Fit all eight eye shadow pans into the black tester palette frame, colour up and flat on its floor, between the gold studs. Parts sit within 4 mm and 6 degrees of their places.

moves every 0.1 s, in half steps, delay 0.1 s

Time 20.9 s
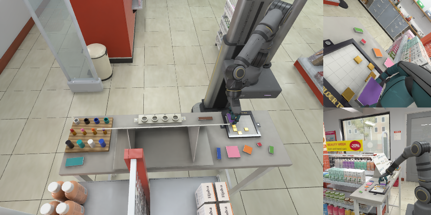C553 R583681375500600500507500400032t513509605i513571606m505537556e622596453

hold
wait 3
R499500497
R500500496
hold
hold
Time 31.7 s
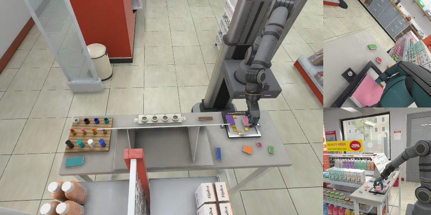C553 R603683372500600500505500400033t513507605i513569606m505537557e627595459

R498508496499500497500
R499508497
R498508499
R500508500
hold
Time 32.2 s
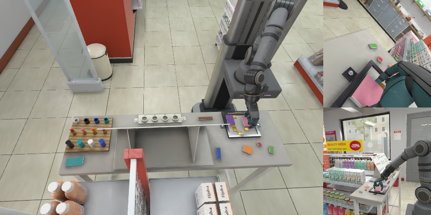C553 R603684372501600500505500400033t513507605i513569606m505537557e626595457

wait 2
R498500499
hold
R498500499499498502500
R498500499
hold
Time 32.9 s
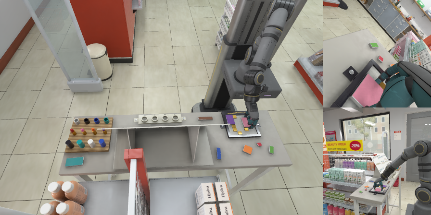C553 R603685372501600500506500400033t513507605i513569606m505537557e626595457

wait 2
Rt500502500i500498500
Rt499500500i500499500
Rt500499500i500501500
Rt500498500i500502500
Rt500498500i500503500
Rt500497500i500503500
Rt500498500i500504500m500500501
Rm500500503
Rm500500504
Rm500500504
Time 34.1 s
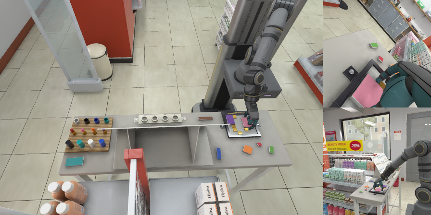C553 R603685372500600500506500400040t513503605i513575606m505536558e626595457

hold
hold
R498482496502502501500t500504500i500496500m500500501
R497466489502506501500
R492456467500516500500
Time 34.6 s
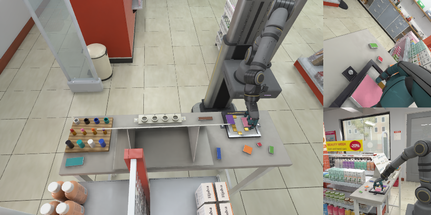C553 R603683371500600500506500400038t513505605i513573606m505536562e626595457

R487460441500528500500t500503500i500496500
R481474419500538500500
R479488408500542500500t500503500
R476496404500544500500t500499500
R476500404499544502500t500508499i500491499m500500499
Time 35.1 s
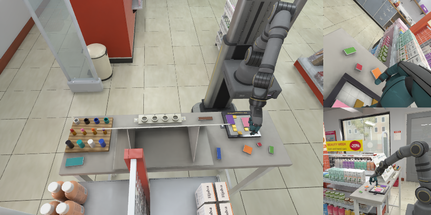C553 R599677357500600501482501402031t513509605i513569606m505536562e626596451

R475506406499542502500t500501500i500499500m501500500
R477512414497540501500t500507499i500495499m500500499
R483524436497530501500t500498500i500504500m500500501
R489530461497518501500
R495524481499508502500
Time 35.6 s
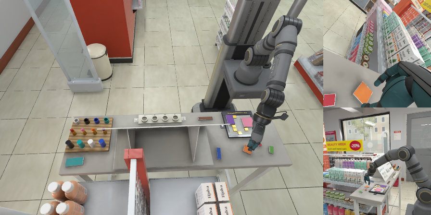C553 R595680339500600500456500410026t513513604i513565605m505536562e627602433

R498512492
hold
hold
R497512501
R497522501
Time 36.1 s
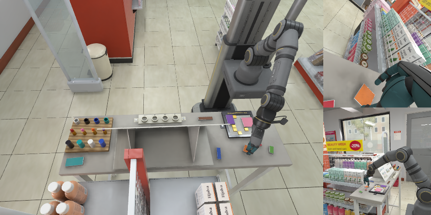C553 R595682337499600500454500411029t513510604i513568605m505536563e628604430

R499528502
R500524500
R500514500
hold
R498502499
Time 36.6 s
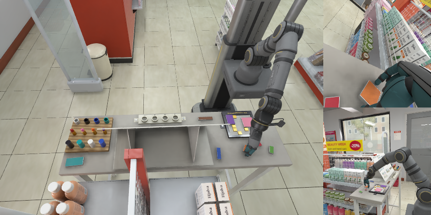C553 R595687338499600500454500411029t513510604i513568605m505536563e628605428

hold
hold
R500498500
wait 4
Rt500503500i500497500
Rt500506500i500495500
hold
Rt500505500i500495500
Rt500504500i500495500
